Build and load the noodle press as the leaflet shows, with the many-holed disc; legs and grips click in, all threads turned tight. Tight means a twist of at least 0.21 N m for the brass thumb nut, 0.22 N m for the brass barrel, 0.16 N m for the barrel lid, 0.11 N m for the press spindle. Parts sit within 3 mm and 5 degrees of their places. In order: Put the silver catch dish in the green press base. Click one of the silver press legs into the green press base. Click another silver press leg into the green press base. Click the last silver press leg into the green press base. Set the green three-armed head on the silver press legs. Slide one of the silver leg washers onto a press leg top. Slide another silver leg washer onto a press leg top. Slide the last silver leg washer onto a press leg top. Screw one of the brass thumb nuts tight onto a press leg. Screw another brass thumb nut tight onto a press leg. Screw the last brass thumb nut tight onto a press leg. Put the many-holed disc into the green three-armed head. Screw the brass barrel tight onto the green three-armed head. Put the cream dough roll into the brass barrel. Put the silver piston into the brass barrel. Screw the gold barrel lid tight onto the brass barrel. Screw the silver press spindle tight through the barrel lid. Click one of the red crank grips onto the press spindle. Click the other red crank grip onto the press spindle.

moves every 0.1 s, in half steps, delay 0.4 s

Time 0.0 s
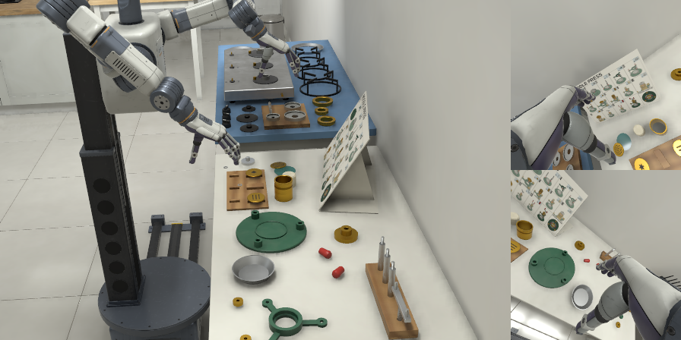C527 R459679613500600500600500505096t515488623i521606624m504606625r487607622l472604602e376575614 L506657718500600500400500495096t515512623i521394624m504394625r487393622l472396602e473615800

hold
B500497500
B500489500
B500479500
B500469500
B500459499
B500450499
B500443500
B500438500
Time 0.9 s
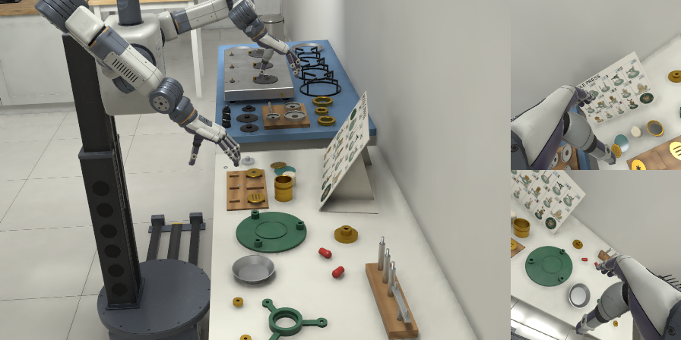C527 R460679608500600500600500505096t515488623i521606624m504606625r487607622l472604602e377574609 L506657713500600500400500495096t515512623i521394624m504394625r487393622l472396602e474615795

B500435499
B500433499
B501434500
B501436500
B500439499
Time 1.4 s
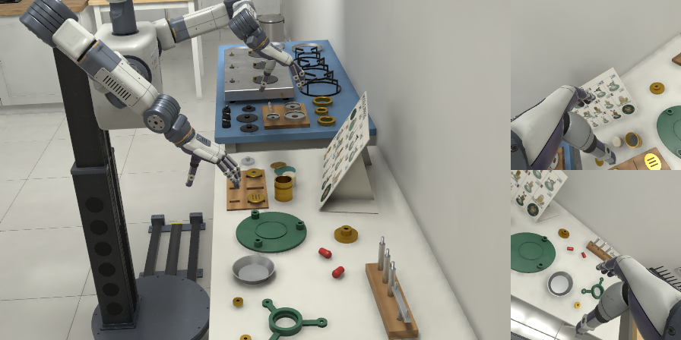C527 R461679578500600500600500505096t515488623i521606624m504606625r487607622l472604602e378575582 L507657682500600500400500495096t515512623i521394624m504394625r487393622l472396602e475615768

B500443499
B500449499
B500457500
B500466500
B500476500
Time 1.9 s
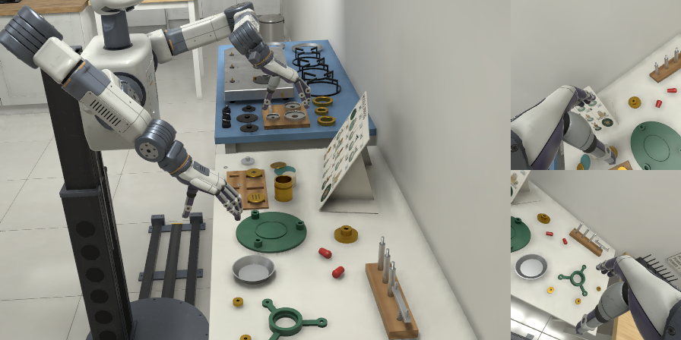C527 R463679542500600500600500505096t515488623i521606624m504606625r487607622l472604602e380575546 L509657646500600500400500495096t515512623i521394624m504394625r487393622l472396602e477615731

B501486500
hold
hold
hold
hold
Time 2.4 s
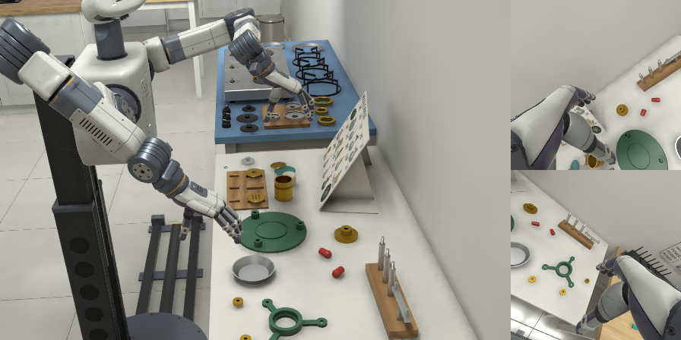C527 R464680522500600500600500505096t515488623i521606624m504606625r487607622l472604602e380575524 L510657626500600500400500495096t515512623i521394624m504394625r487393622l472396602e479615710

hold
hold
hold
hold
hold
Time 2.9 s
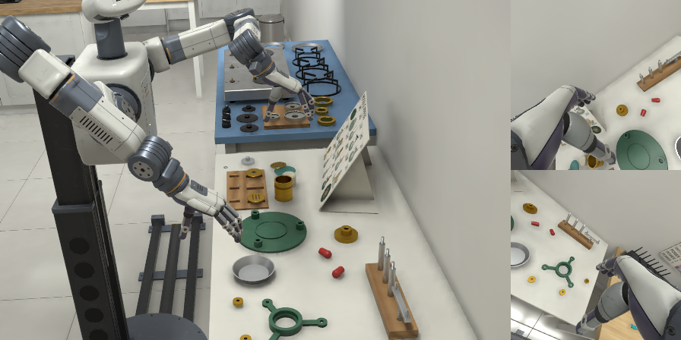C527 R464679523500600500600500505096t515488623i521606624m504606625r487607622l472604602e381575523 L510656627500600500400500495096t515512623i521394624m504394625r487393622l472396602e479615709

L498502500498500502500
L497506494493500505500
L491512489487498509500e501512508
L484518484478496516500e501516514
L476520479469494523500e500522520
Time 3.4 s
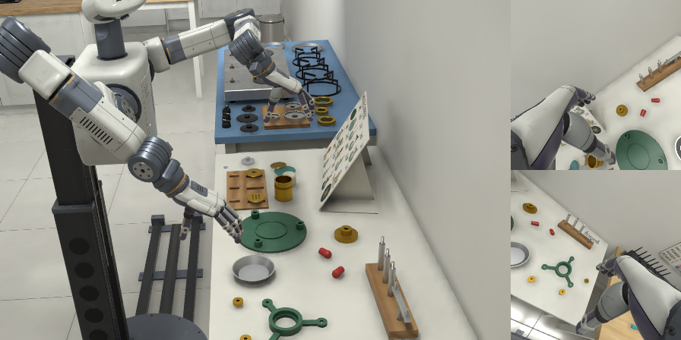C527 R464679522500600500600500505096t515488623i521606624m504606625r487607622l472604602e381575523 L510657626500600500400500495096t515512623i521394624m504394625r487393622l472396602e479615709

L468520475463490530500e499528524
L463520470456486538500e499538528
L457514465449482543500e496544534
L454502463442478552500e492544541
L454488463437472560500e489552543
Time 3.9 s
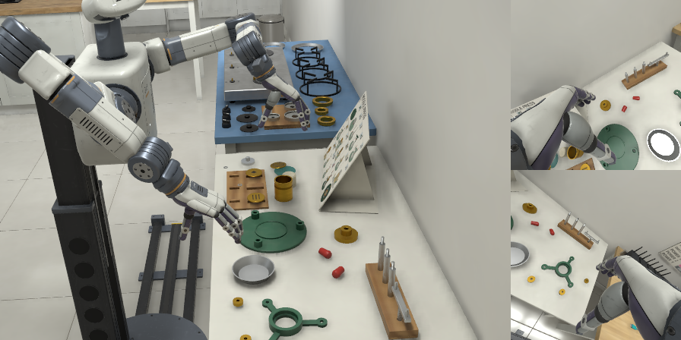C527 R464679522500600500600500505096t515488623i521606624m504606625r487607622l472604602e381574523 L506661621486597480401484493096t515512623i521394624m504394625r487393622l472396602e479619711

L457472467435466568500e487560547
L466458474432462577500e481560548
L482444484429458587500e474560552
L500430500428452595500e468564553
L522424518429450603500e462564554
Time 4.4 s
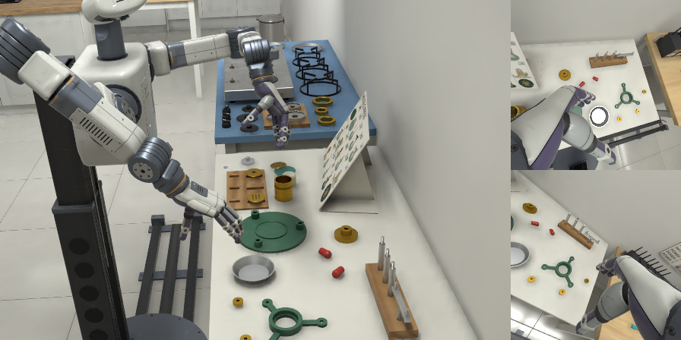C527 R464679522500600500600500505096t515488623i521606624m504606625r487607622l472604602e380575523 L494661611459566436418443493096t515512623i521394624m504394625r487393622l472396602e478630721

L546428541430450609500e456564554
L570436564429448617500e448564555
L588454586429448619500e442562554
L599480607429448621500
L605508626427448623500
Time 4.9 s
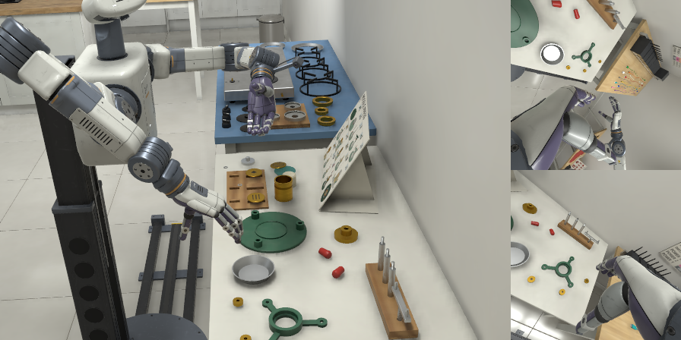C527 R464679522500600500600500505096t515488623i521606624m504606625r487607622l472604602e381575523 L493639608484471406492405531096t515512623i521394624m504394625r487393622l472396602e470646734

L598538637427450619500
L589568646428450615500
L573594652428448611500
L550614652428444607500
L525628645431442599500
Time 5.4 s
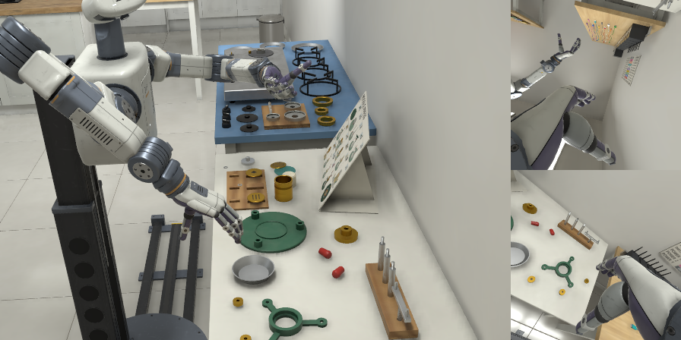C527 R464679522500600500600500505096t515488623i521606624m504606625r487607622l472604602e381575523 L521632637575455452540473588096t515512623i521394624m504394625r487393622l472396602e455660749

L500634639436442594500e434502535
L476636630440440588500e438492534
L459628618446438579500e445490528
L445616603452438571500e451490523
L434602590457440566500
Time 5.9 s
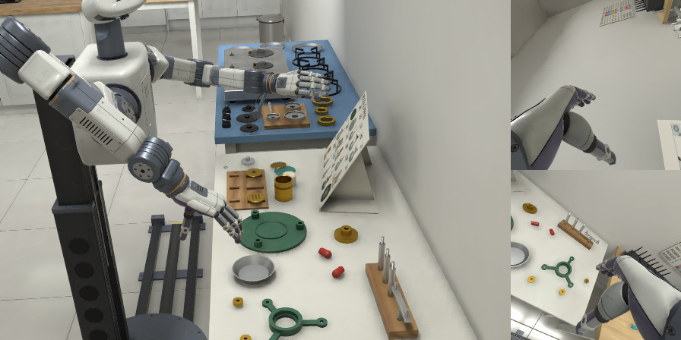C527 R464679522500600500600500505096t515488623i521606624m504606625r487607622l472604602e381575523 L536664679593536504477551583096t515512623i521394624m504394625r487393622l472396602e436668760

L430588577462442558500
L427574565469446551500
L430560555475450544500
L437548544480456536500
L446536533487466529500
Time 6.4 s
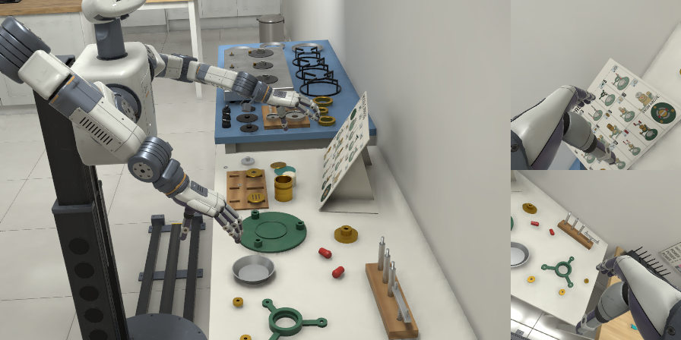C527 R464679522500600500600500505096t515488623i521606624m504606625r487607622l472604602e381575523 L521698708543590512411539526096t515512623i521394624m504394625r487393622l472396602e421665768

L455526525492474523500
L468518519494480517500
L481510510497488510500
L493504505500496504500
hold
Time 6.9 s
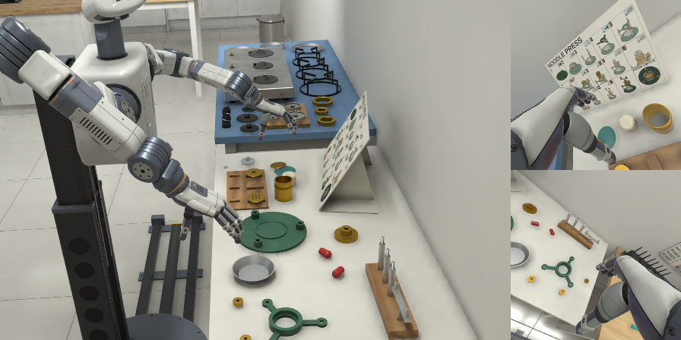C527 R464679522500600500600500505096t515488623i521606624m504606625r487607622l472604602e381575523 L502712720507600502402507483096t515512623i521394624m504394625r487393622l472396602e413661771

L500500500
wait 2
Lt500502500i500497499m500499500
Lt500509496i500489495m500493497r500497498l500499499
Lt500517490i500481488m500485490r500492495l499493496
Lt500519487i500481487m500483488r500483489l499489492
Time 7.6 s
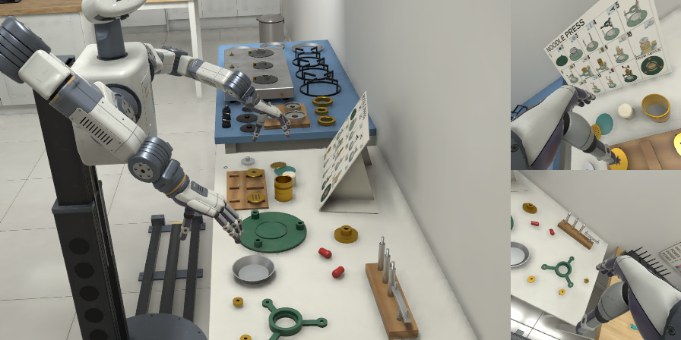C527 R464679522500600500600500505096t515488623i521606624m504606625r487607622l472604602e381574523 L498714722500600500403500475096t515512623i521394624m504394625r487393622l472396602e412659772

Lt501516487i500489490m500484487r500482488l498481484
Lt503509492i500492492m500489491r500488491l499486487
Lt499504496r500493494
Lt499501498r500495495l499496495
L500500498l499496496
L497504470r500498498
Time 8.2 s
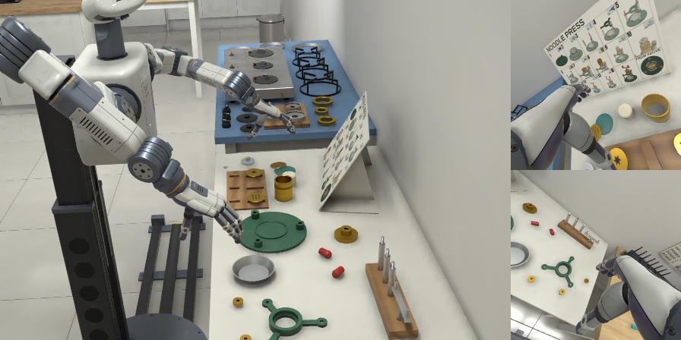C527 R464679522500600500600500505096t515488623i521606624m504606625r487607622l472604602e381574523 L498714722500600500403500475096t515530612i521376613m504378615r487381614l471389597e412660772

L491510435500504500500
L486516402500506500500
L484518382500508500500
L483520372500512500500
L483520372500514500500
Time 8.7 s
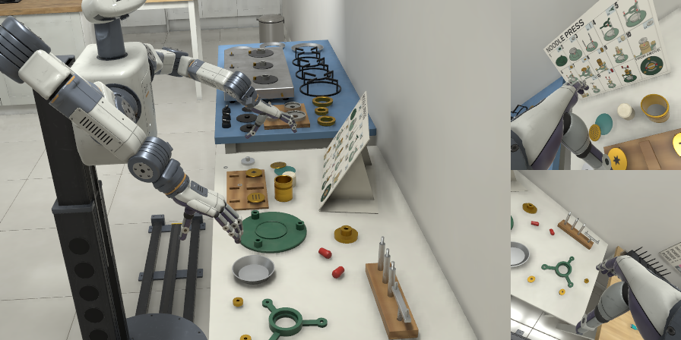C527 R464679522500600500600500505096t515488623i521606624m504606625r487607622l472604602e381574523 L498714719500600500403500475096t515536606i521370607m504370608r487369604l470376584e413661771

L481520369500514498500
L481520371500514498500
L481522369500514500500
L481520369500516500500e550550403
L482520367500516498500e547540400
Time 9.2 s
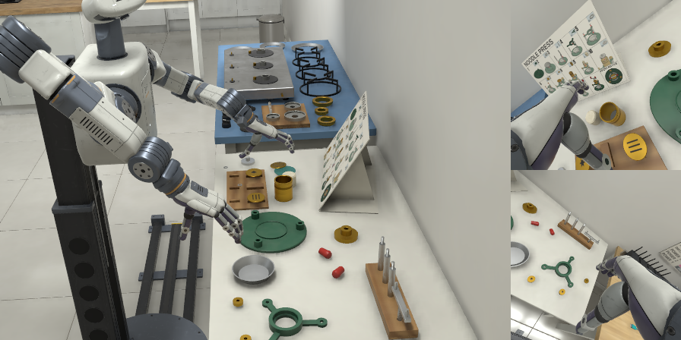C527 R464679522500600500600500505096t515488623i521606624m504606625r487607622l472604602e381574523 L494718692500600500401500483096t515536606i521370607m504370608r487369604l469375583e427682756

L481520369500516498500e539534397
L481522369498516500500e531530395
L481522369498516500500e525524394
L481522371500514498500e519518393
L481522371500514498500e515512393
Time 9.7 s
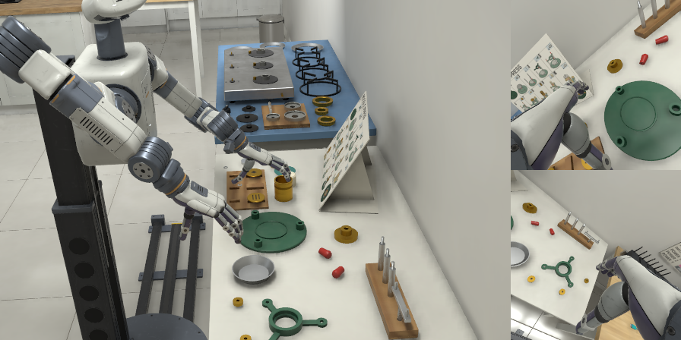C527 R464679522500600500600500505096t515488623i521606624m504606625r487607622l472604602e381574523 L489724653502600500400502498096t515536606i521370607m504370608r487369604l469375583e440698730

L481524371498514500500e509508394
L481528375498512500500e504502400
L483536390498510498500e515486413
L487544408498508498500e531470433
L494554443e522478460
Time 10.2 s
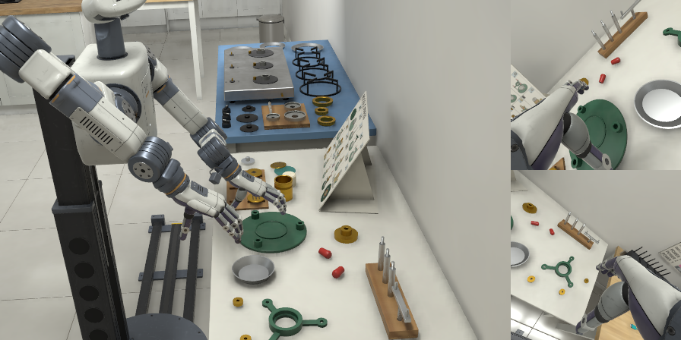C527 R464679522500600500600500505096t515488623i521606624m504606625r487607622l472604602e381574523 L484730617503600500401503512096t515536606i521370607m504370608r487369604l469375583e447704701

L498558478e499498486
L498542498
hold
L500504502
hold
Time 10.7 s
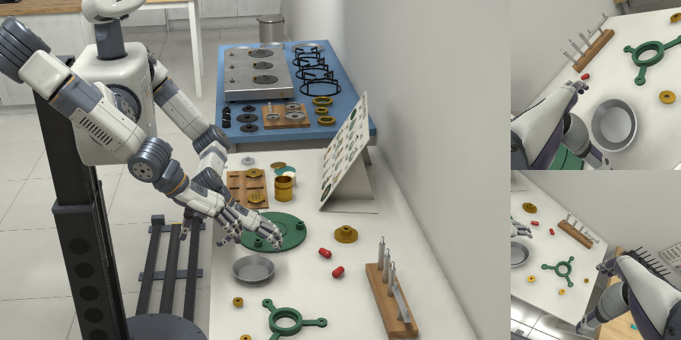C527 R464679522500600500600500505096t515488623i521606624m504606625r487607622l472604602e381574523 L481741591504600500402504520096t515536606i521370607m504370608r487369604l469375583e451700680

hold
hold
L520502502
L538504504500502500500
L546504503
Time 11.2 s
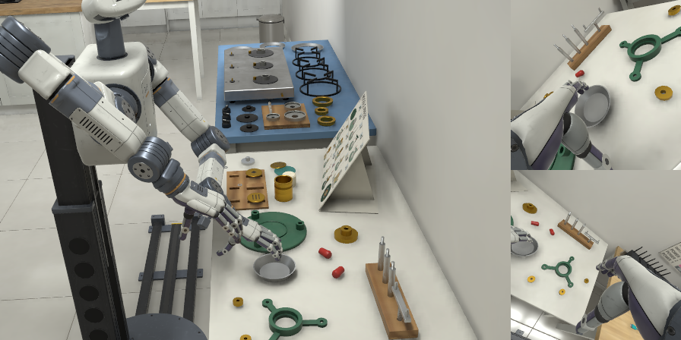C527 R464679522500600500600500505096t515488623i521606624m504606625r487607622l472604602e381575523 L480746590503600499402504520096t515536606i521370607m504370608r487369604l469375583e450701680

L546504503
L546504503
L542506504e516486500
L526512503
L512518501
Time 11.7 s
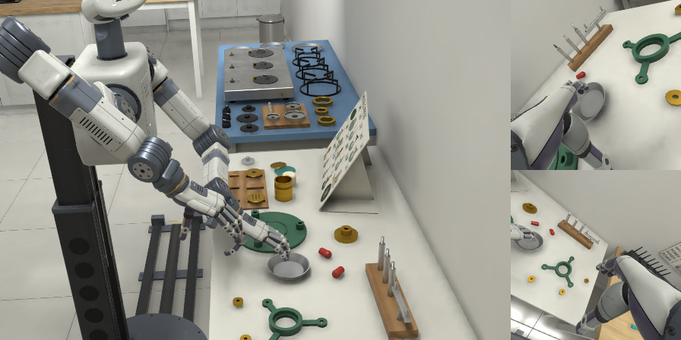C527 R464679522500600500600500505096t515488623i521606624m504606625r487607622l472604602e381575523 L487747591503600499402503521096t515536606i521370607m504370608r487369604l469375583e452699680

L500520500
L498518500
L500520500
L502522500
L500520500
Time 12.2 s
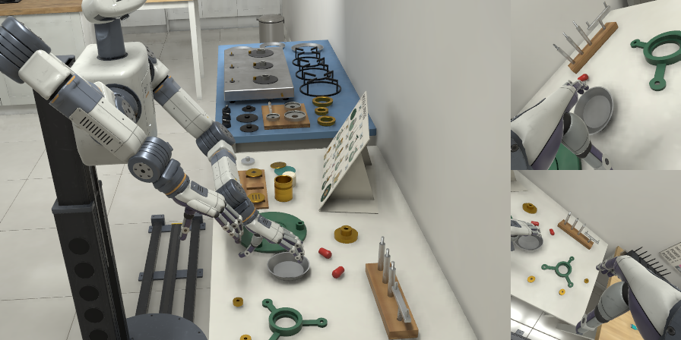C527 R464679522500600500600500505096t515488623i521606624m504606625r487607622l472604602e381575523 L495749591503600499402503521096t515536606i521370607m504370608r487369604l469375583e454697680

L500514500
hold
L500502500
Lt500496505i500506505m500505505r500505505l501504505
Lm500505504
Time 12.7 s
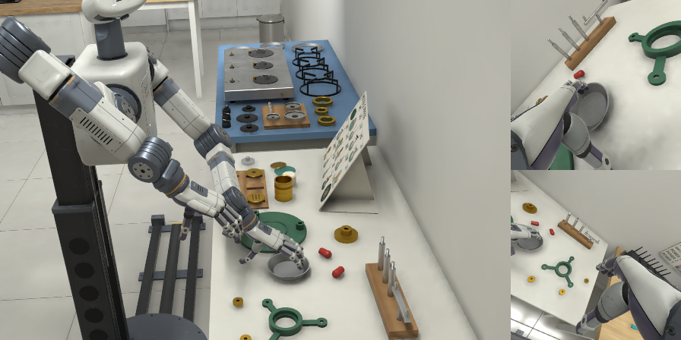C527 R464679522500600500600500505096t515488623i521606624m504606625r487607622l472604602e381575523 L496756592503600499402503521096t515536606i521370607m504370608r487369604l469375583e453699679

Lm500505504l501503504
Lt500497502i500505504m500505504r500505504l501503503
Lt500497502i500505504m500505504r500506504l501503504
Lt500497502i500505504m500505504r500506504l501504504
Lt500497502i500505504m500505504r500505504l501504504
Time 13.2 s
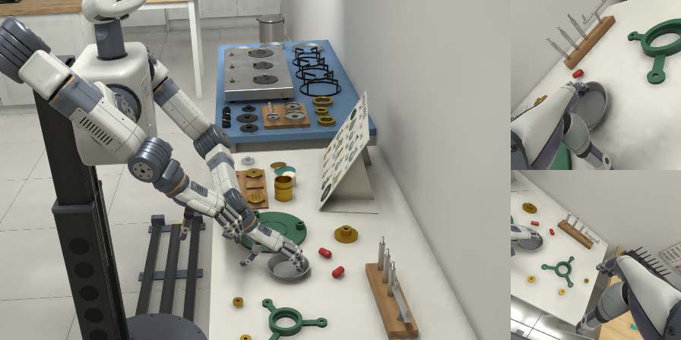C527 R464679522500600500600500505096t515488623i521606624m504606625r487607622l472604602e381575523 L496756591503600499402504521096t515533610i521374611m504373612r487373608l470378587e452699679

Lt500497502i500506504m500505504r500504503l501505505
Li500506504m500505504r500504503l500505504
Lt500498502i500506504m500506504r500505503l500505504
Lt500497501i500506503m500506503r500505503l500505503
Lt500496503i500507504m500506503r500505503l500505504
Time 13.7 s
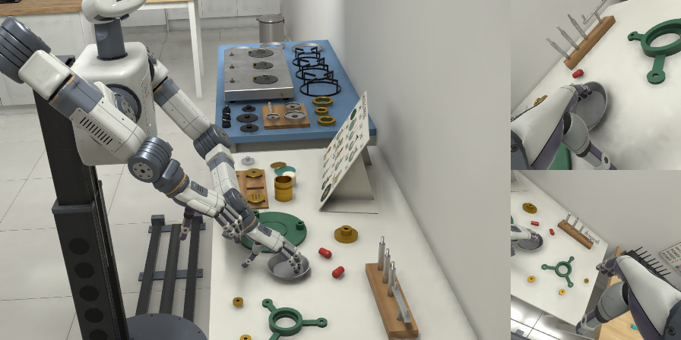C527 R464679522500600500600500505096t515488623i521606624m504606625r487607622l472604602e381575523 L496756591503600499402503521096t515529613i521381616m504380617r487380614l472384593e452699679

Lt500495503i500507503m500506503r500504503l500505504
Lt500496503r500504503l500505503
Lt500496502i500505502m500506502r500505502l500505503
Lt500496502i500502501m500507501r500506501
Lt500494503r500506501l500500501
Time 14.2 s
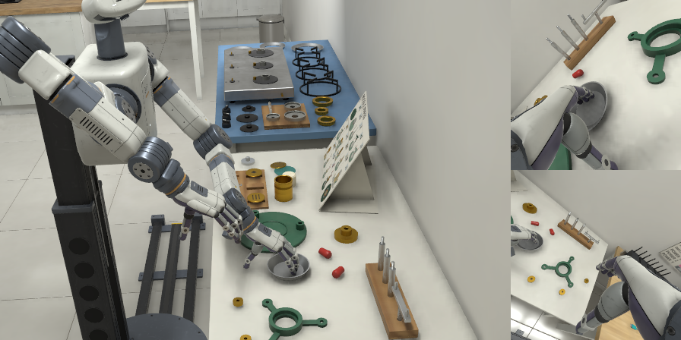C527 R464679522500600500600500505096t515488623i521606624m504606625r487607622l472604602e381575523 L496756591503600499402504521096t515524616i521390622m504389623r488387618l472392599e452699679

Lt500495503i500506501r500506500
Lt500495502i500504500r500506500l500501501
Lt500496502i500505500m500503501r500505500l500504502
Lt500495502i500504500r500506500l500504502
Lt500497501i500505500m500498500r500506500l500502501
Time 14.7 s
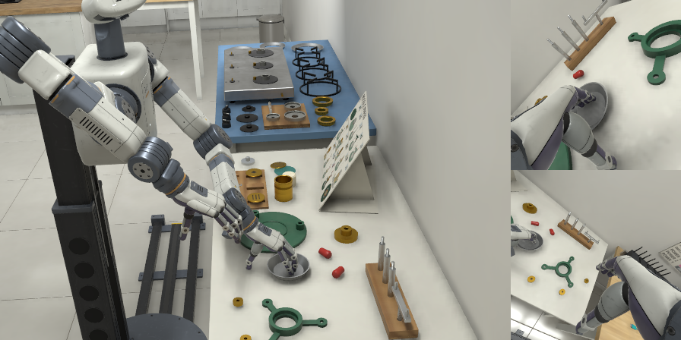C527 R464679522500600500600500505096t515488623i521606624m504606625r487607622l472604602e381575523 L496756591504600499402504521096t515517620i521397625m504393624r488395621l472397603e452699679

Lt500497501i500505500r500505500l500498499
Lt500497501i500505500r500506500l500501501
Lt500493501i500506500r500506500l500501501
Li500507501r500506500
Li500507500r500505500l500504502
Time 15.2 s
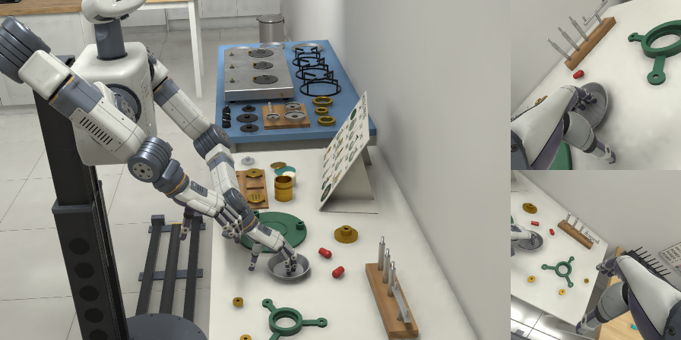C527 R464679522500600500600500505096t515488623i521606624m504606625r487607622l472604602e381575523 L496756591504600499402504521096t515510624i521404625m504394625r488405621l472402605e452699679

Lt500496500i500507501r500505500l500503501
Lt500496500i500506500r500505500
Li500506501r500505500l500505502
Lt500496500i500506500r500505500l500506501
Lt500496500i500506500r500505500l500505501
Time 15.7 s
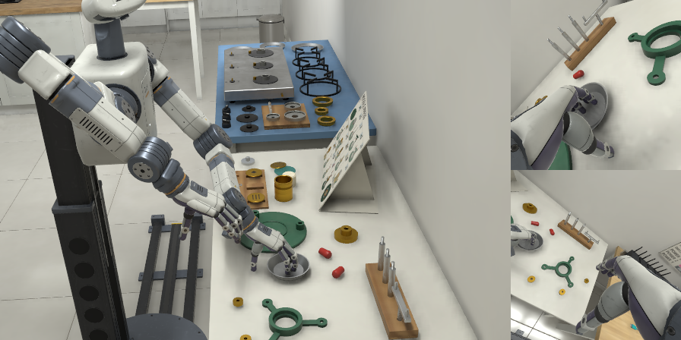C527 R464679522500600500600500505096t515488623i521606624m504606625r487607622l472604602e381575523 L496756591504600499402504521089t515504625i521407625m504392624r488413621l472403606e452699679

Lt500496500r500505500
Lt500496500i500506500r500505500l499500499
Lt500496500i500506500r500505500l499498498
Lt500496500i500506501r500505500l499497498
Lt500496500i500506501r500505500l500497498
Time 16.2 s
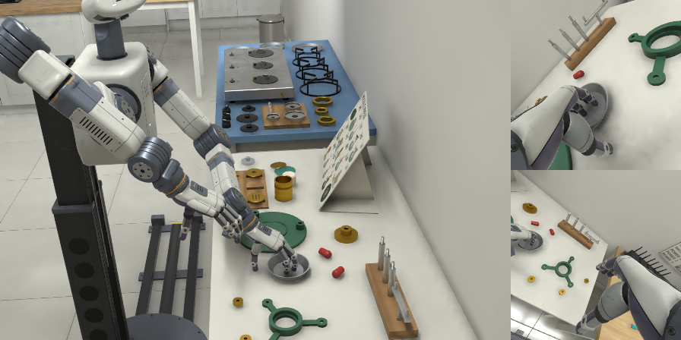C527 R464679522500600500600500505096t515488623i521606624m504606625r487607622l472604602e381575523 L496756591504600498402504521083t515500625i521411625m504392624r488420621l473413610e452699679

Lt500496500r500505500l500494499
Lt500496500i501504500r500504500
Lt500496500i500499500r500504500l500497500
Lt500496500r500504500
Lt500496500i500499500r500504500
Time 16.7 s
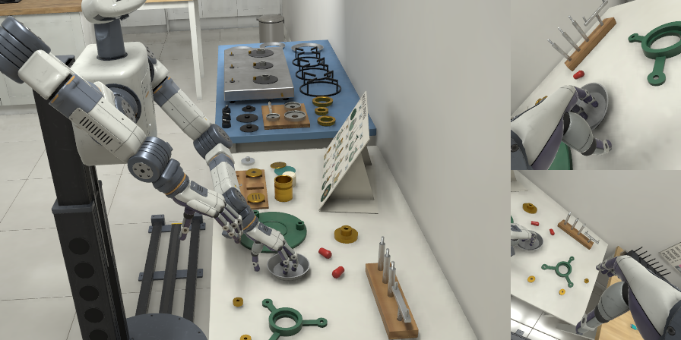C527 R464679522500600500600500505096t515488623i521606624m504606625r487607622l472604602e381575523 L496756591504600498402504521077t515495625i521414625m504392624r488428621l473415609e452699679

Lt500496500r500504500
Lt500496500r500504500
Lr500504500
Lt500497500r500504500
Lt500497500r500504500
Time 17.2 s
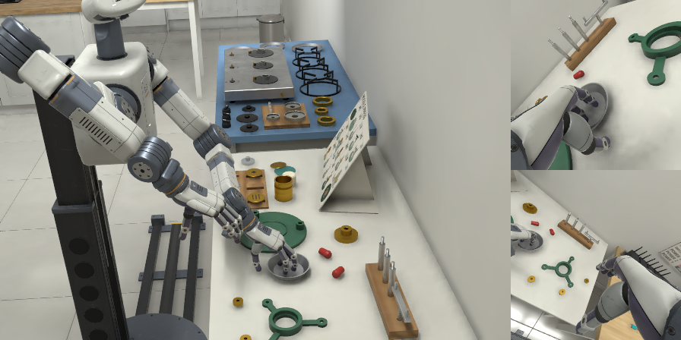C527 R464679522500600500600500505096t515488623i521606624m504606625r487607622l472604602e381575523 L496755591504600498402504521072t515489625i521413626m504392624r488434621l473410609e452699679

Lt500497500r500504500
Lt500497500r500505500
Lt500497500r500505500
Lt500497500r499505500
Lt499497500r499504500
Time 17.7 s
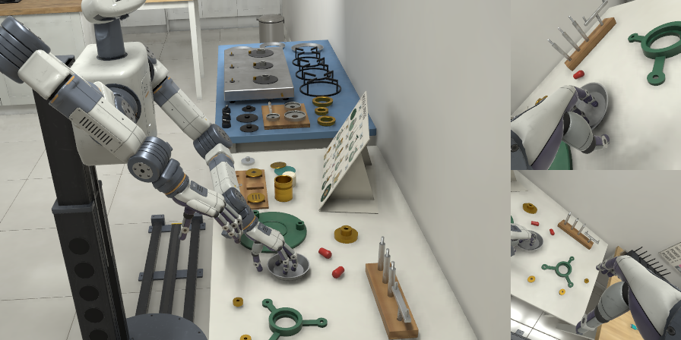C527 R464679522500600500600500505096t515488623i521606624m504606625r487607622l472604602e381575523 L496756591504600498402504521068t515485625i521413625m504392624r488441621l473410609e452699679

Lt499497500r499500500
L500506502502500502500t500497500r500499500
Lt500497500
Lt500519500i500494500m500515501r500480502l501496498
L500504500t500531499i500480498m500503501r499450500l500490496
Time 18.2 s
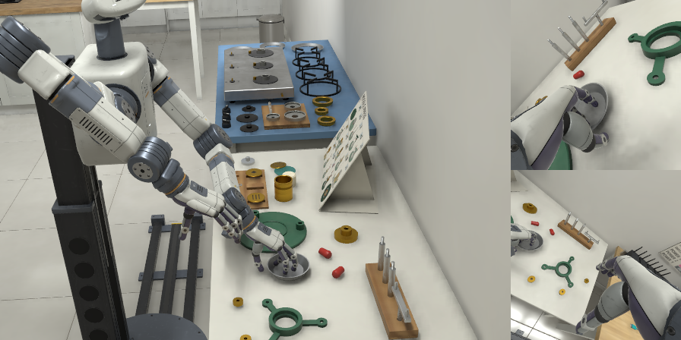C527 R464679522500600500600500505096t515488623i521606624m504606625r487607622l472604602e381575523 L496755591504600498402504521064t515482625i521413625m504392624r487447622l472410609e452699679

L500500498500500500500t500542492i500466490m500489494r497442494l498478488
L500494498t501545482i500464482m500474487r500442480l495469477
L500484500t499531481i500479485m500474483r502469483l498476481
L500476500t499516487i500489490m500485489r503486490
L500470500m500492494r501495495
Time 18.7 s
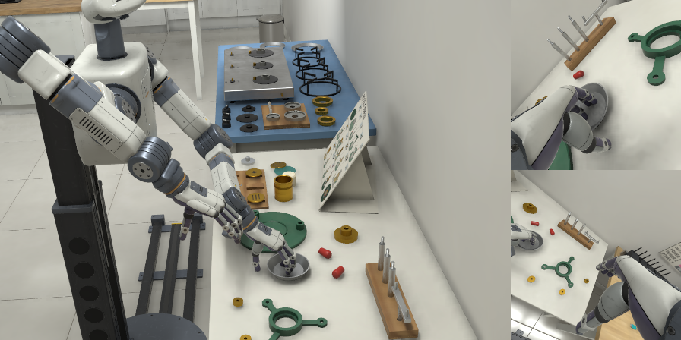C527 R464679522500600500600500505096t515488623i521606624m504606625r487607622l472604602e381575523 L496755591504600499402504521086t515500625i521400625m504399625r486414625l472405607e453699679

L502468500t500501498l500497496e514488503
L502470500m500499499
L500480500
hold
L500500500
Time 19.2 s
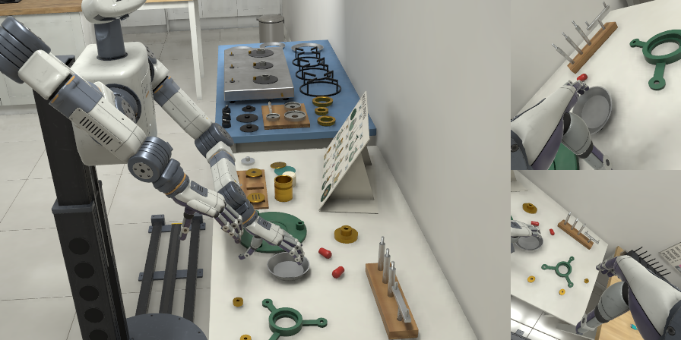C527 R464679522500600500600500505096t515488623i521606624m504606625r487607622l472604602e381575523 L496750591504600499402504521096t514537606i521371608m504370609r488371606l470377586e453698679

hold
L504498500
L526486505e528474503
L548476507e540460504
L546498507502500502500e524476501
L524526504e502498496
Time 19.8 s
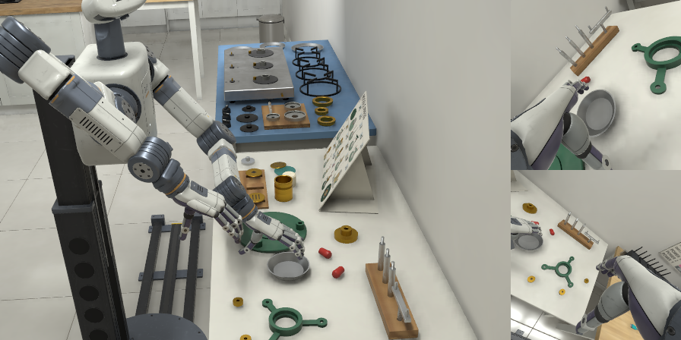C527 R464679522500600500600500505096t515488623i521606624m504606625r487607622l472604602e381575523 L496747591504600499402504521096t515536606i521371607m504370608r487369604l469375583e455697680

L508524503500500500500
L502508500
hold
hold
L500514500
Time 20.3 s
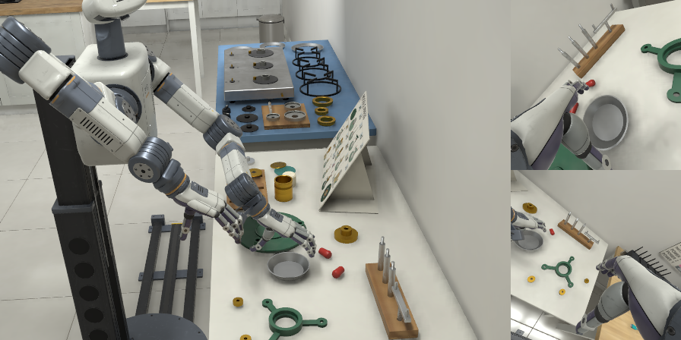C527 R464679522500600500600500505096t515488623i521606624m504606625r487607622l472604602e381575523 L504746592503600500402503521096t515536606i521371607m504370608r487369604l469375583e460692680

L500526500
L500524500
L500518498
L500520500
L500522500
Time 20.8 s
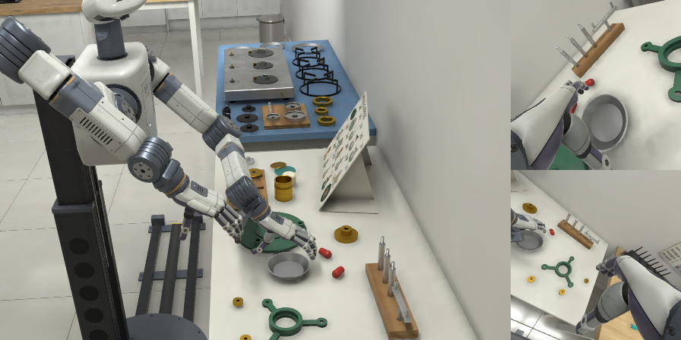C527 R464679522500600500600500505096t515488623i521606624m504606625r487607622l472604602e381575523 L504748592503600499402503521096t515536606i521371607m504370608r487369604l469375583e460692680

L500520500
L500514500
hold
hold
Lt500496504i500505504m500505504r500505504l501504505
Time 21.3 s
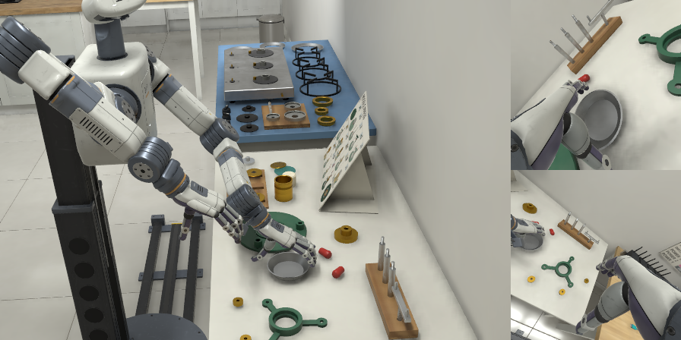C527 R464679522500600500600500505096t515488623i521606624m504606625r487607622l472604602e381575523 L504755592503600499402503521096t515536606i521371607m504370608r487369604l469375583e458694678

Lt500495505m500505505
Li500505504r500504504l501503504
Lt500497503m500504504r500504504l501503503
Lt500497502i500499499m500505504r500504504l501504504
Lt500497502m500505504r500505504l501504504
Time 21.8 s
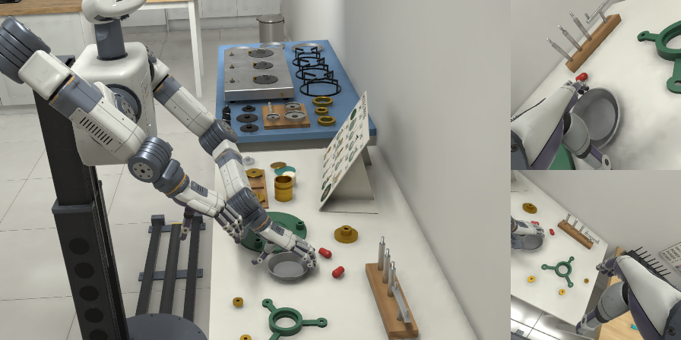C527 R464679522500600500600500505096t515488623i521606624m504606625r487607622l472604602e381575523 L504756592503600499402503521096t515535608i521373609m504372610r487372606l470377586e457694678

Lt500497502m500506504r500506504l501503503
Lt500497502m500506504r500506504l501503503
Lt500497502m500506504r500505504l500504504
Lt500497502i500499500m500505504r500505503l500504504
Lt500497502m500505503r500505503l500505504
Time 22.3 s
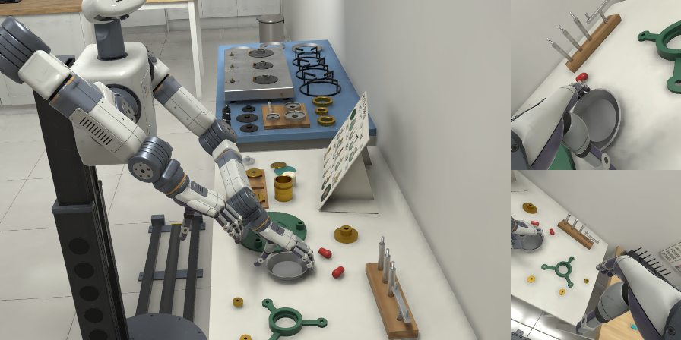C527 R464679522500600500600500505096t515488623i521606624m504606625r487607622l472604602e381575523 L504756592503600499402503521096t515529613i521374610m504379616r488378612l471383592e457694678

Lm500506503r500506503l500505504
Lt500497502m500506503l500504503
Lt500497502m500506503r500504503l500504503
Lt500497502m500505502r500504502l500507505
Lt500496502m500501500r500504502
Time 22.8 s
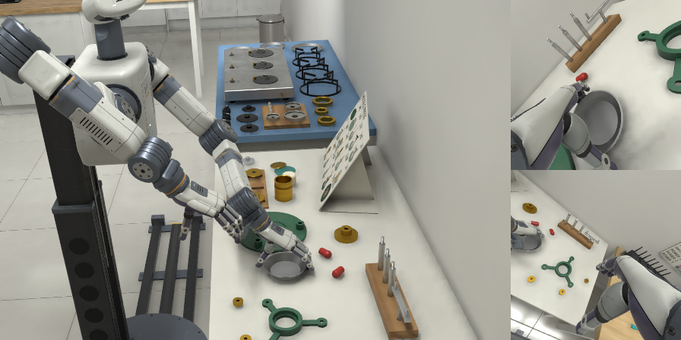C527 R464679522500600500600500505096t515488623i521606624m504606625r487607622l472604602e381575523 L504756592503600499402503521096t515524616i521373610m504387622r488387618l472389597e457694678

Lt500499500i500503502m500501500r500497498l500498498
Lt500496501i500505502m500502500
Lt500493502i500506503m500504501
Lr500499500
Lt500495502i500503502m500505501r500501500l500500501
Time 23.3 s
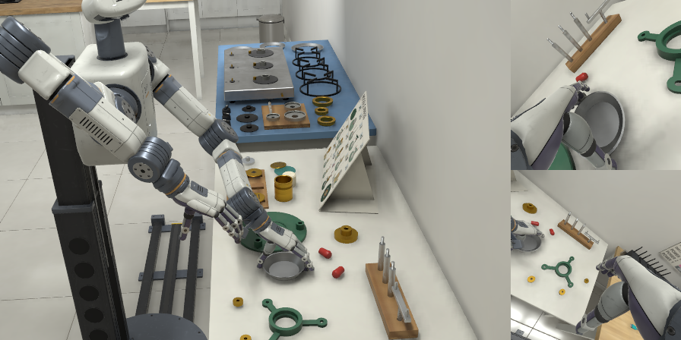C527 R464679522500600500600500505096t515488623i521606624m504606625r487607622l472604602e381575523 L504756592503600499402503521096t515521619i521373610m504392624r488393621l472397603e457694678

Lm500507502
Lr500502501
L500498500t499495501i500501501r500499500l500501501
L500476502l500501501
L499452510500504500500i500501501m501507501r500501500e517486526
